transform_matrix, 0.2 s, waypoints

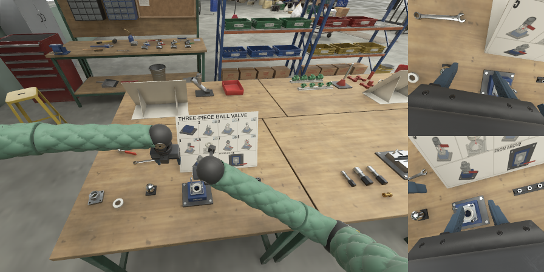R 579 -9 147, 52 4 -85, 8 -100 0, 54. L 640 158 151, 23 0 -97, 2 -100 0, 80. Base. Head 0 42. Camera 147 2 764, 74 0 -68, 0 -100 0
right matrix: 0.849 0.080 0.522 0.579 0.066 -0.997 0.045 -0.009 0.524 -0.003 -0.852 0.147; gripper: 0.054
left matrix: 0.972 0.017 0.233 0.640 0.017 -1.000 0.004 0.158 0.233 0.000 -0.972 0.151; gripper: 0.080
base: 0.000 0.000 0.000
head: -0.001 0.734

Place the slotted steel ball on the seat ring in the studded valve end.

right matrix: 0.868 0.074 0.491 0.564 0.062 -0.997 0.040 0.087 0.492 -0.004 -0.870 0.147
left matrix: 0.916 -0.057 0.397 0.693 -0.052 -0.998 -0.023 0.246 0.398 0.001 -0.917 0.145
base: 0.000 0.000 0.001
head: -0.001 0.732
